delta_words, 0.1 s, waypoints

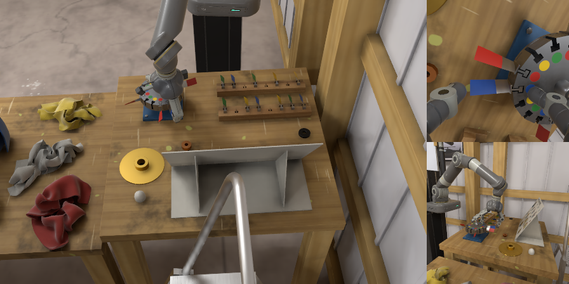R -170 1116 1075, -4 98 18, -40 -18 90, 79, tips 0 -53 176, 30 125 157, 0 49 178, -30 122 159. Base. Camera 1217, -2 77 63, 100 3 0

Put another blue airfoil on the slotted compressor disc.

R right 2 up 4 near 2 tipnear 1 open 2t500500500i500500500m500503500r500504496
